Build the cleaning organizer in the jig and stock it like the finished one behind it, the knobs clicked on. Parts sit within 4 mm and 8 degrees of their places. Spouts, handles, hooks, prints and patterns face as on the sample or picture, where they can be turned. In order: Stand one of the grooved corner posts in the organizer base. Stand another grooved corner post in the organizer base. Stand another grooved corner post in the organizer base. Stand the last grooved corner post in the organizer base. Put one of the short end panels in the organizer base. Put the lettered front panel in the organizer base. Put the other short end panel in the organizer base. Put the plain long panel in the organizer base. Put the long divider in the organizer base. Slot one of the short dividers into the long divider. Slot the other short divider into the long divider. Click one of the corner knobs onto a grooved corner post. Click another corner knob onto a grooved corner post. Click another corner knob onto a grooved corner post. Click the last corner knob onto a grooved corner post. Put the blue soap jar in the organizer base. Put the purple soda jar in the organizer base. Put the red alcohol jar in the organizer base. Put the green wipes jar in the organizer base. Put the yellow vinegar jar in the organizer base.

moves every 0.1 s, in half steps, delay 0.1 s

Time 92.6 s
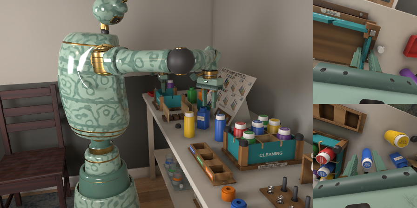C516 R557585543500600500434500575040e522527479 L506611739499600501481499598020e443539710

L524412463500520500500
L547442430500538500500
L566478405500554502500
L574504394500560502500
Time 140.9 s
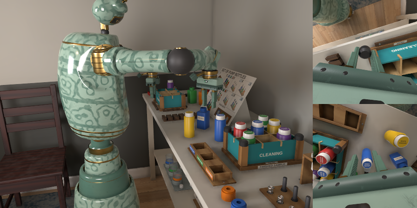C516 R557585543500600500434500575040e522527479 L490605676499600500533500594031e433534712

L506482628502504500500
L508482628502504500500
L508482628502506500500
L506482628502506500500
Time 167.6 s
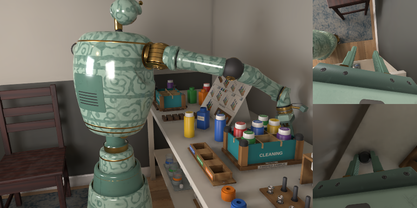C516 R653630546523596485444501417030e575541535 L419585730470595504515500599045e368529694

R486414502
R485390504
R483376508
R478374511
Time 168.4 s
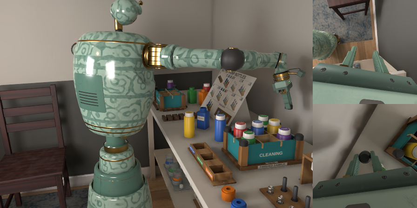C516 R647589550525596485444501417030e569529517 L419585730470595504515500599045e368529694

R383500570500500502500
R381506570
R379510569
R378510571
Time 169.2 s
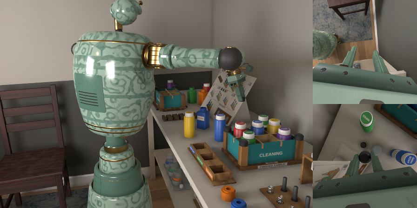C516 R600588577526595485444502417030e567529514 L419585730470595504515500599045e368529694

R376510573e536506570
R376508573e536498584
R380506576e534496598
R381510580e530498613
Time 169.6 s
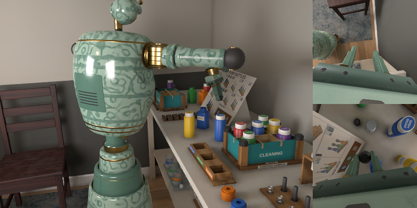C516 R576590591525596485445502417030e574529529 L419585730470595504515500599045e368529694

R386510587
R390510591
R395510598
R400510603
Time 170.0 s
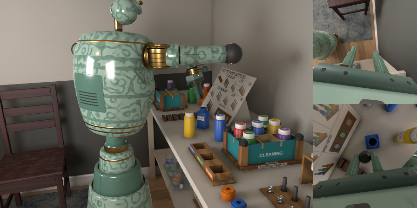C516 R554591607525595484444501417030e578527559 L419585730470595504515500599045e368529694

R410512608
R415512613
R419512615
R423512614
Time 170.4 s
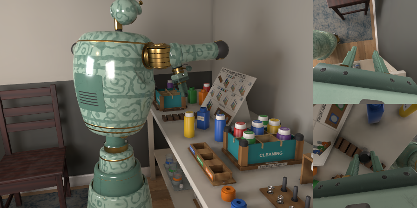C516 R536593629525595484444501417030e570526591 L419585730470595504515500599045e368529694

R425514614e444532577
R424514616e437536574
R424512616e427534570
R427512613
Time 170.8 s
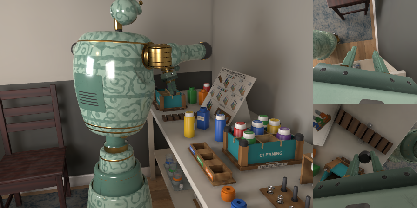C516 R521595653525595484444500417030e553529613 L419585730470595504515500599045e368529694

R432512603
R438512592
R454510568
R467508544
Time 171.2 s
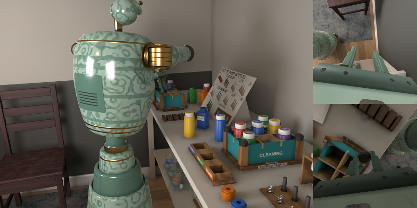C516 R508597675525595484444500417030e532533627 L419585730470595504515500599045e368529694

R481506521
R489504508
hold
hold
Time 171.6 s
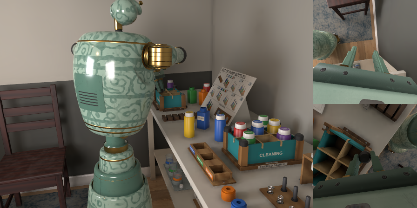C516 R504598681525596484444501417030e524535629 L419585730470595504515500599045e368529694

hold
hold
hold
R496502499
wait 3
R501504496
R501510492
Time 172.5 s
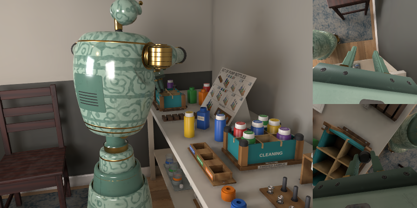C516 R504598681524596485444501417030e524535629 L419585730470595504515500599045e368529694

R501516494498500500500
R498520498
R496522499
R496522499
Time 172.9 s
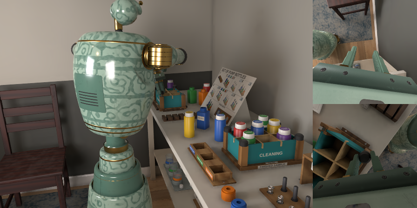C516 R505601680525596484444500417030e525537629 L419585730470595504515500599045e368529694

R498514500
hold
hold
R498500500
R498494500
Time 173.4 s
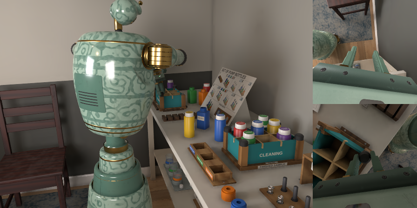C516 R504603680525596484445500417030e525538629 L419585730470595504515500599045e368529694

R498492500
hold
hold
hold
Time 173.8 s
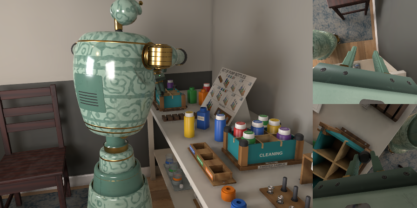C516 R505602680525596484445500417030e525537629 L419585730470595504515500599045e368529694

R496500501
R495502503502500500500
R496508501
R496516499
hold
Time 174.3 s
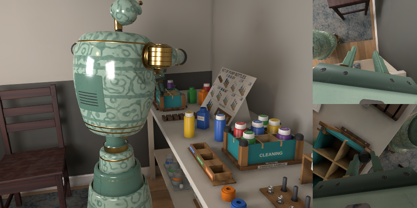C516 R504602680524596485445501417030e525538629 L419585730470595504515500599045e368529694

R496506501
hold
hold
R498510500
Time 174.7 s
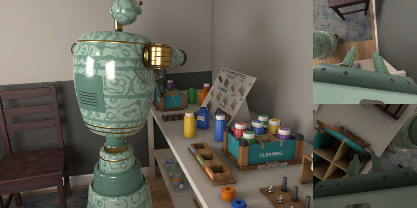C516 R504604680524596485445501417030e525539629 L419585730470595504515500599045e368529694

R498518500
R498522500
R498526500
R498528500
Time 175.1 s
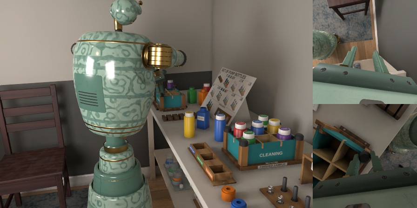C516 R504605680525596485445501417030e524540629 L419584730470595504515500599045e368529694

hold
hold
R498518498
R498512498
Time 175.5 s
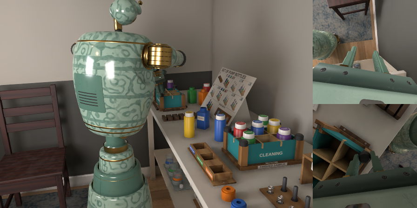C516 R504605680525596485445501417030e524540629 L419585730470595504515500599045e368529694

R498504498
R498498498
hold
hold
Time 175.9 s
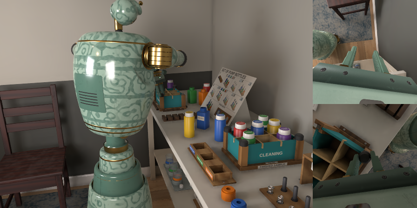C516 R504605680524596485445501417030e525540629 L419585730470595504515500599045e368529694

R498496500500500500514
hold
hold
R496502499
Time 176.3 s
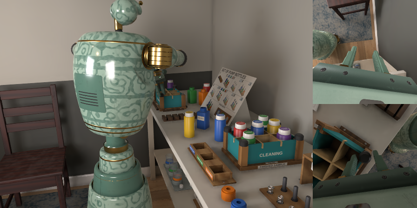C516 R505604680524596485445501417044e525539629 L419585730470595504515500599045e368529694

R496498499
R496480499
R501458496
R526448471500490498500
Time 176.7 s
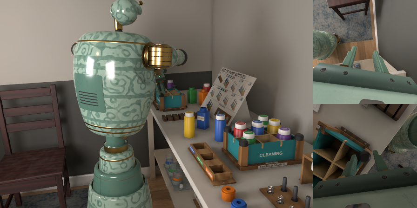C516 R505601680524596485445501417044e525538629 L419585730470595504515500599045e368529694

R555452443498478498500
R580464421496470497500
R590476410497466495510
R593482404499464496500e627504393
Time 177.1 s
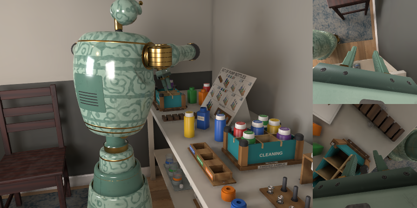C516 R518592667528595489459501409044e541530622 L420585730470595504515500599045e368529694

R591484402497464495500e619512378
R593484402497464495500e604516368
R593484402497464493500e594518356
R593484402497464493500
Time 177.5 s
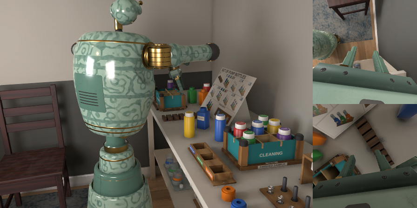C516 R538588647533594497485502401054e563529601 L419585730470595504515500599045e368529694

R591484404499464496500
R591482404499464496500
R591482402499462494500
R591482402499464494500
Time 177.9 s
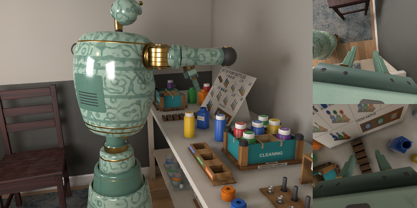C516 R559585628535594506511502401054e577532571 L419585730470595504515500599045e368529694

R591480402499464494500
R589480404499464494500
R589480404501464494500
R588482406501464496500
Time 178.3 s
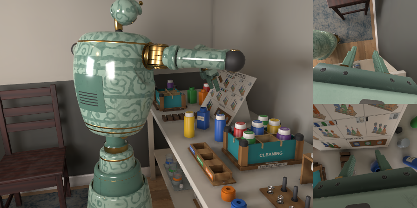C516 R579581608535592516538502407054e575533534 L419585730470595504515500599045e368529694

R588482406501464496500
R589484404503464494500
R587494405503464494500
R575530416503468496500e461496460
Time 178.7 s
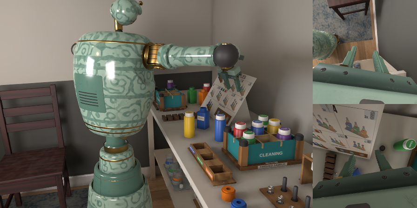C516 R599578588532591527560502420054e561524506 L419585730470595504515500599045e368529694

R560570434500474498500e486512484
R534606460500484498500
R511626483
R494628497
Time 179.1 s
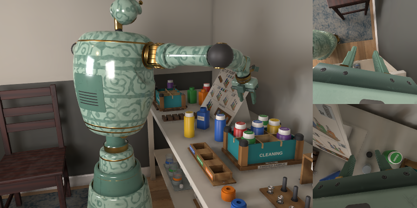C516 R611594576529590532572502431054e554524498 L419585730470595504515500599045e368529694

R490614503
R489586504500498500500
R489558504
R490530503
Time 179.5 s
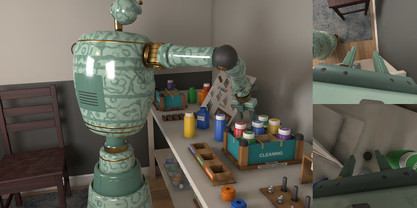C516 R611614576529590533572502431054e559526504 L419585730470595504515500599045e368529694

R490510503498500500500
R490502503
hold
R492502501500504500500
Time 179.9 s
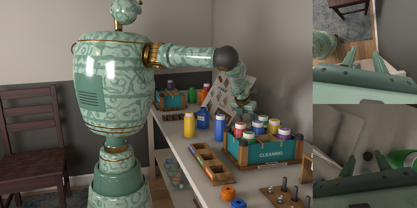C516 R610617576529590532572502431054e560527505 L419585730470595504515500599045e368529694

R492508499500518500500
R492516497500536500500
R495532495500546500500
R495546493500544500500
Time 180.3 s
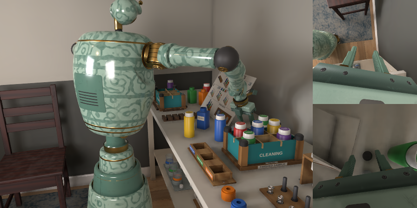C516 R610619576533590529563502422054e561528506 L419585730470595504515500599045e368529694

R492548497498528500500
R492540499
R492524499
R494508499500500500460
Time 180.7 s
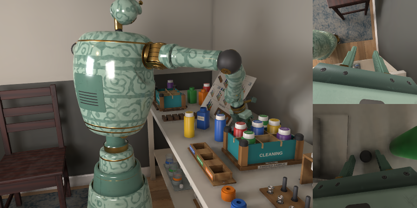C516 R610629575538590520545501411054e565531512 L419585730470595504515500599045e368529694

R494502499500500502460
R492502499500500502460
R492502499500500500490
R492502499500500500490
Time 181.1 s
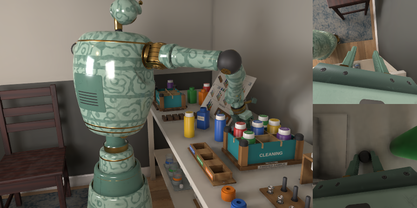C516 R610629575537590520545502410031e565531512 L419585730470595504515500599045e368529694

R494502499500500500490
hold
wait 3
R494478501
R494452501
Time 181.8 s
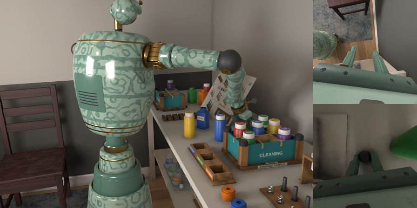C516 R611629575538590521544502410031e565531512 L419585730470595504515500599045e368529694

R494418499e483488475
R494390499e475488466
R494374501e474490470
R494368501
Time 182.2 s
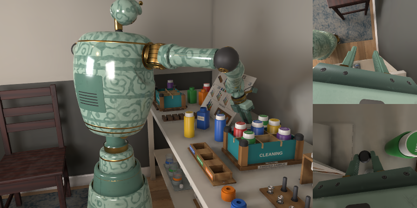C516 R611613575538590521545502410031e560528505 L419585730470595504515500599045e368529694

R494366501
R491368505
R483378522
R469400544
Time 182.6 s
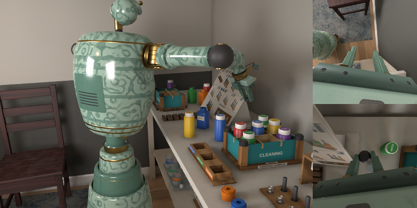C516 R610585575538590520545501411031e554524499 L419585730470595504515500599045e368529694

R450452578
R436502604
R428526617
R424528618
